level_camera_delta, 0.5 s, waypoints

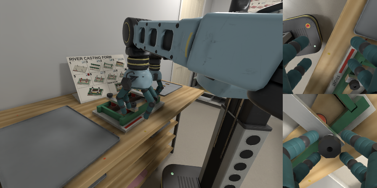R 75 275 672, 0 100 0, 99 0 15, 29, tips 18 -23 131, 19 22 131, -19 22 131, -19 -22 131. L -7 204 352, 0 100 0, -95 0 32, 56, tips 19 36 131, 19 -36 131, -19 -36 131, -19 36 131. Base. Camera 376, 1 39 92, 100 -4 0

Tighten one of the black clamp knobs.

R500501499499404500482t500510500i500491500m500491500r500508500 L500500500500500500501i500500500m500500500r500500500 B500500500
